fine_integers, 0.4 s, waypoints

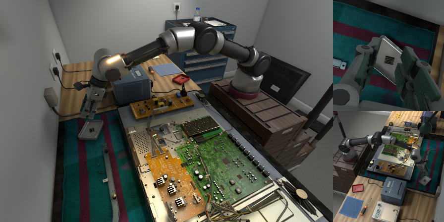R 1148 -111 939, 49 0 -87, 0 -100 0, 34. Camera 1070 546 1430, -32 -70 -64, -92 40 3
114825,-11119,93915,30381,-42,7988,3436

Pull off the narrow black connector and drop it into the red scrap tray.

109117,-3713,97830,30817,-69,6151,2298
